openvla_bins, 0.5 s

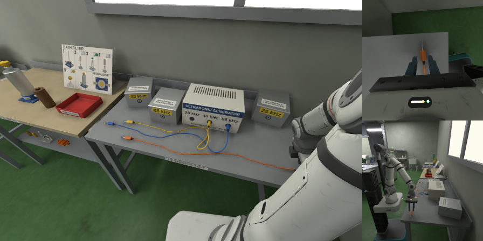R 490 183 578, 40 72 56, -23 67 -70, 28. Base. Camera 576, 0 -73 -69

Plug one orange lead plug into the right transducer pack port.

133 144 141 128 127 127 66 128 128 128
